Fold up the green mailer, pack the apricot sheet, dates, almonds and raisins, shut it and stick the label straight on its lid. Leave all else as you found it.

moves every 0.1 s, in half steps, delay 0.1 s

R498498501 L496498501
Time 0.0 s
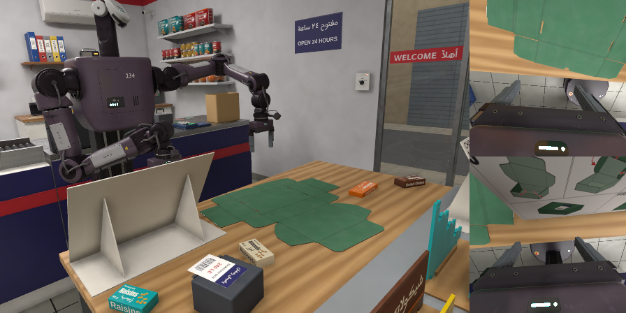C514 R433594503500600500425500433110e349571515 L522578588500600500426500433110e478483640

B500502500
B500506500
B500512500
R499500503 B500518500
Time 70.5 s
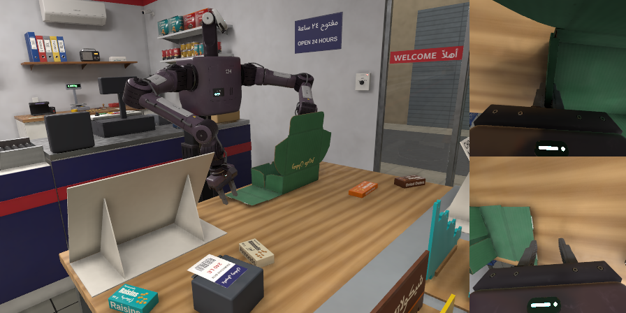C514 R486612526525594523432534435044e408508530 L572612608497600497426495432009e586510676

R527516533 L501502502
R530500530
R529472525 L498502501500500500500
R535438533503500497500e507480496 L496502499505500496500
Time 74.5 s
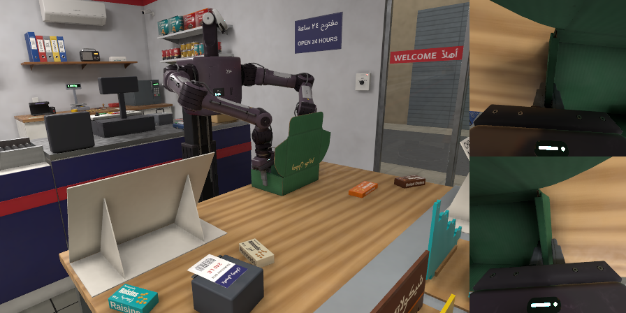C514 R525611563508599507427510432014e457513534 L572612607500600500427500432009e586510672

R496504499491500511500
hold
R498502501500500500500
hold
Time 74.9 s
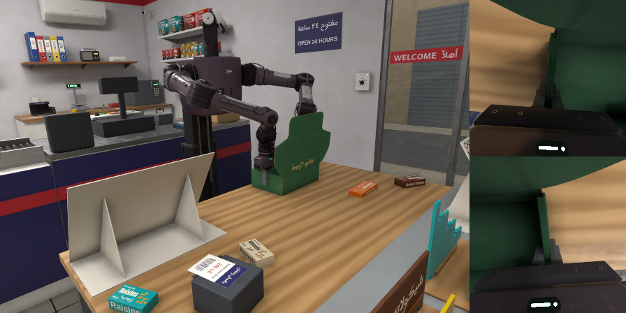C514 R525612563500600500427500432009e463512537 L572612608500600500427500432009e586510672

hold
R499504498489500497510
R499504496478500496506
R499504496471500494500
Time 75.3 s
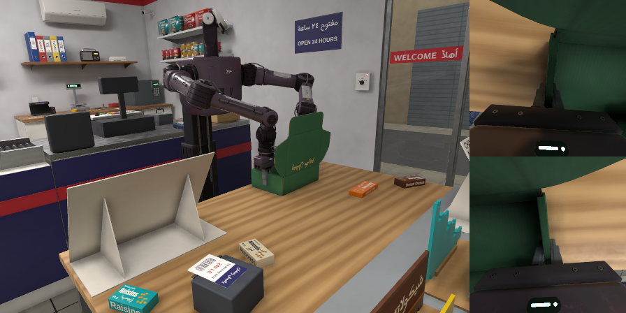C514 R525612563500600497427498432010e464512537 L572612608500600500427500432009e586510673

R500504494467502494500
R501508491460502485500e529500518
R504510492461502476500e517510514
R503512495475500481500e502520508
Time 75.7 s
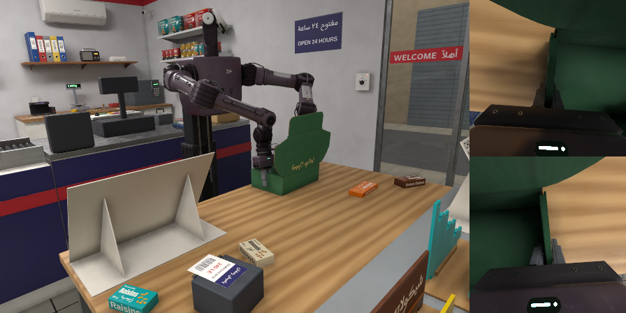C514 R526613561507597476426489434016e467512539 L572612608500600500427500432009e586510673

R497520497
R495526497
R495528497e498526507
R495530497e496532508
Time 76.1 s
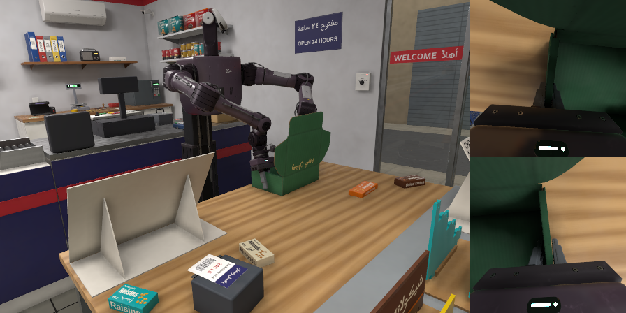C514 R526615561516593466425489435017e467515540 L572612608500600500427500432009e586510672

R495534497e497532509
R494532495e499526509
R494532495496502501500
hold
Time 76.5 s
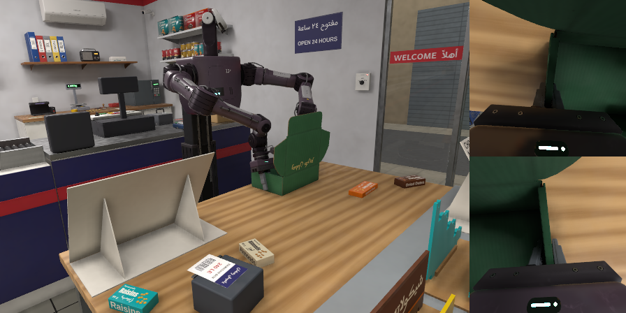C514 R526617561516593467425490434017e465518540 L572612608500600500427500432009e586510672

hold
R499498498503498491509e468510485 L498498494500502500517
R501460504512492484500 L498488494497504499500
R492418513515492493500 L491444505494506494500
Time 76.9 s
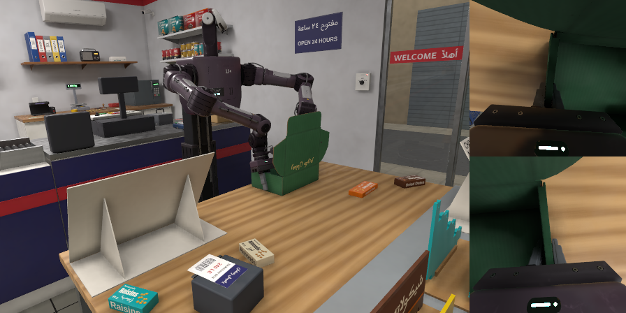C514 R526616561519594472426495433015e458518536 L573612607500600500426500433009e586510673

R475390527518494509540e487444479 L477394520488506489540
R464382532518492517540e503416484 L470374526486510488540
R460382527517488520540e504386486 L470374524491518490540e502440539
R454388506512480517540 L469376510499530496540
